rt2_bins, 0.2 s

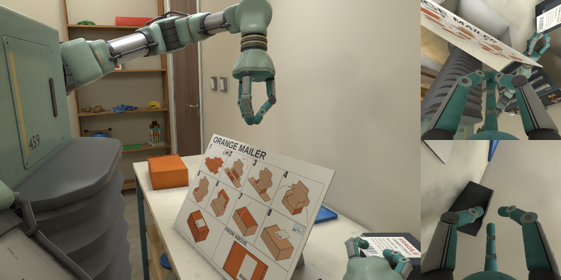R 675 -4 85, 65 76 -9, 18 -3 98, 31, tips 0 -24 147, 20 12 147, -20 12 146. L 479 171 346, -8 -24 -97, 99 -16 -4, 0, tips 0 7 146, 6 -4 147, -7 -4 147. Base. Camera 270 -461 451, 17 96 -23, 98 -18 -2

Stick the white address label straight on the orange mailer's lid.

0 131 140 127 128 128 128 198 128 128 128 128 128 128 128 128 128 128 128 128 128 128 128 255 128 128 128 128 128 128 128 128 128 128 128 128
